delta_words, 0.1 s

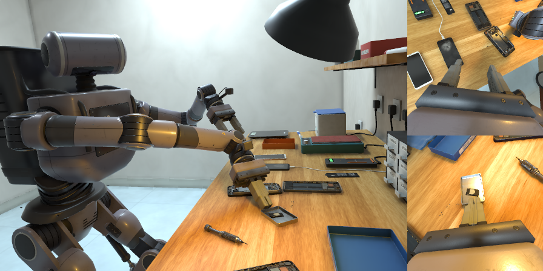R 130 320 701, 28 65 -70, -93 0 -37, 2. L 95 195 1050, 42 74 -52, -78 0 -63, 60. Camera 339, -2 18 98, 100 9 0

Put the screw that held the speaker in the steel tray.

R up 1 open 3 L right 0
